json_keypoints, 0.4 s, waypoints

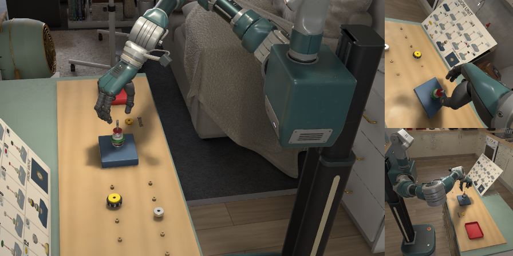R 510 -47 153, 0 0 -100, 82 58 0, 49, tips 15 15 124, 24 78 125, 6 79 126, -10 40 66, -21 39 59. Base. Camera 504 1054 894, -14 -80 -58, -99 13 7
{"arm": {"points": [510.4, -46.6, 272.7, 482.3, -66.4, 152.7, 538.3, -26.7, 152.7], "thumb": [15.3, 15.0, 124.3], "index": [23.7, 78.4, 125.4], "middle": [6.4, 78.8, 125.6], "ring": [-9.9, 40.2, 65.8], "little": [-21.1, 39.1, 59.4]}, "base": [0.0, 0.0, 0.000]}

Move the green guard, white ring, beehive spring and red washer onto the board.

{"arm": {"points": [510.6, -53.5, 263.2, 482.2, -73.9, 143.4, 538.2, -34.1, 143.1], "thumb": [14.5, 15.4, 124.3], "index": [23.6, 77.7, 125.4], "middle": [6.3, 78.3, 125.6], "ring": [-10.0, 40.2, 65.9], "little": [-21.6, 39.1, 59.5]}, "base": [0.0, -0.1, 0.000]}
